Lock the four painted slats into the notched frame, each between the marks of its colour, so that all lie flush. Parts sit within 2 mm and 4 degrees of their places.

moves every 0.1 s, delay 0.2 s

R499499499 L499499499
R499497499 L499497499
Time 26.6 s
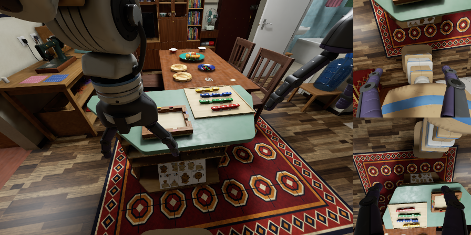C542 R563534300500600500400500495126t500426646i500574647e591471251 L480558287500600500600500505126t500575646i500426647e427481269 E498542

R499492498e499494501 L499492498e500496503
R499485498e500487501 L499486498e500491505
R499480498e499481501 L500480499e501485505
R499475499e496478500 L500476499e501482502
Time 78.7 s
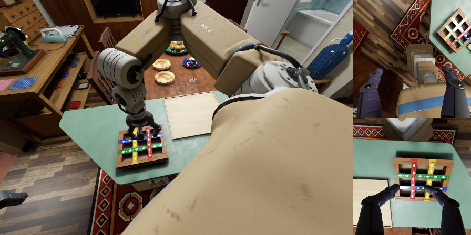C552 R468613314500600500402500479053t500465646i500534646e501520348 L428554237500600500556500583126t500575646i500426647e416476182 E445552

hold
hold
hold
hold
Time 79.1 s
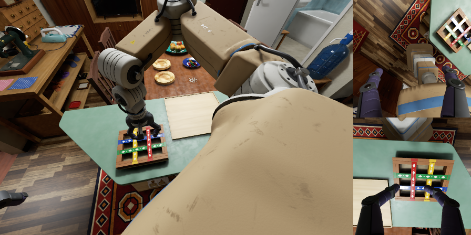C552 R468613314500600500402500479053t500465646i500534646e501520348 L428554237500600500556500583126t500575646i500426647e416476182 E445552

done
